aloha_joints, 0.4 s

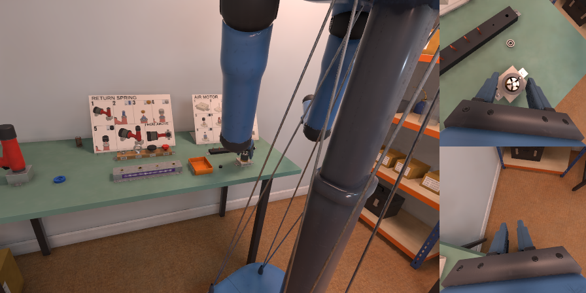R joints 52 2 101 -16 -77 -147, 314 -618 141, 4 -49 -87, -100 -9 0, 22. L joints -47 16 67 14 -52 154, 429 -218 56, 21 -49 -84, -92 -39 0, 58. Torso joints 779. Base. Camera -294 581 603, 68 -59 -43, -62 -78 8
[-0.818, 0.273, 1.164, 0.239, -0.915, 2.692, 0.62, 0.916, 0.035, 1.756, -0.277, -1.349, -2.573, 0.23, 0.779, 0.000, 0.000, 0.000]

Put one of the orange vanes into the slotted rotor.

[-0.809, 0.248, 1.237, 0.236, -0.963, 2.696, 0.62, 0.916, 0.034, 1.758, -0.277, -1.350, -2.573, 0.23, 0.779, 0.000, 0.000, 0.000]
